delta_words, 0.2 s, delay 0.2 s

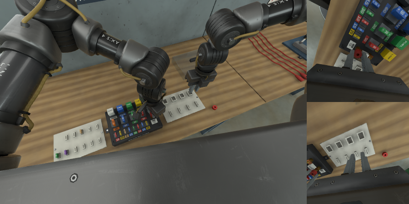R 195 485 336, 0 100 0, 97 0 23, 18. L -6 519 227, 0 100 0, -64 0 77, 23. Base. Camera 602, 0 88 48, 100 0 0

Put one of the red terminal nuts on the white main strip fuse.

R right 0 L down 5 near 1 cw 6 close 23 B500500500
